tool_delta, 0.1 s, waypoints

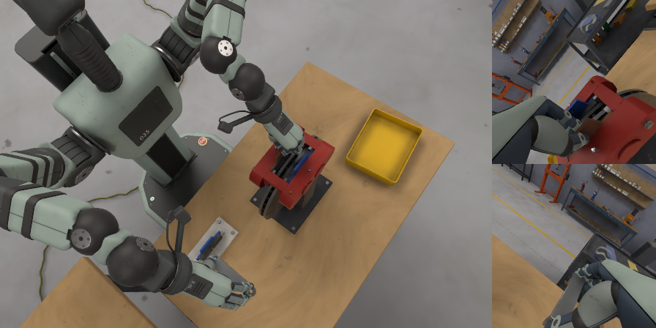R -106 650 31, 19 95 23, 78 0 -62, 70, tips 13 0 105, 18 83 106, 3 83 106, -10 80 102. L 6 713 302, -1 100 1, -79 -1 62, 0, tips 13 -31 105, 18 -43 106, 3 -45 105, -10 -44 102. Base. Camera 1010, -11 93 35, 99 12 0

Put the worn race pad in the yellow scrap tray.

R500500500499499500485t503542494i499469500m500486500r500500500 L500500478501500501499t502483494i498507497m500502499r500502499 B500500500
